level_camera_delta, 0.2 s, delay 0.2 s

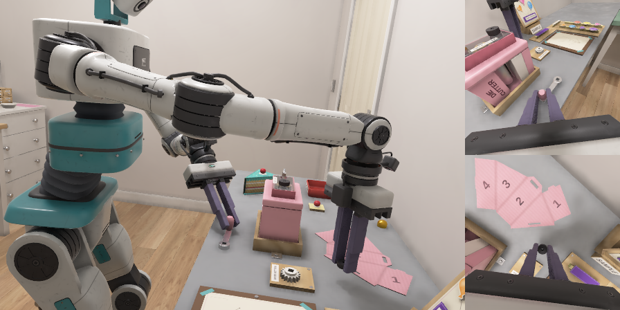R 249 345 605, 0 100 0, 37 0 -93, 24. L 23 367 788, 43 66 -62, -82 0 -58, 20. Base. Camera 396, 2 24 97, 100 -8 0

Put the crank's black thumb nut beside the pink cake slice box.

R502533496500508499477 L500501501500500500480 B500500500
